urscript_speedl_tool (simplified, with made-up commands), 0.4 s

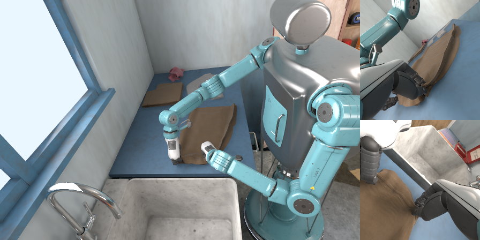R -137 765 683, 3 97 26, -13 26 -96, 0, tips 15 33 125, 22 48 125, 4 48 125. L 0 762 682, -14 93 34, 36 37 -86, 0, tips 14 -37 124, 21 -50 126, 4 -52 126. Base. Camera 1634, -11 61 79, 99 17 0

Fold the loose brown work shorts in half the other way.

right: speedl(in_tool([0.001, -0.025, -0.057, -0.07, 0.00, 0.00]), a=5)
right: rq_move(255)
right: set_thumb([0.000, 0.005, -0.002])
right: set_index([0.000, 0.000, 0.000])
right: set_middle([-0.001, -0.004, -0.002])
left: speedl(in_tool([0.005, -0.035, -0.058, -0.13, 0.01, 0.03]), a=5)
left: rq_move(255)
left: set_thumb([0.000, 0.000, 0.000])
left: set_index([0.000, 0.000, 0.000])
left: set_middle([0.000, 0.000, 0.000])
set_base([0.000, 0.000, 0.000])
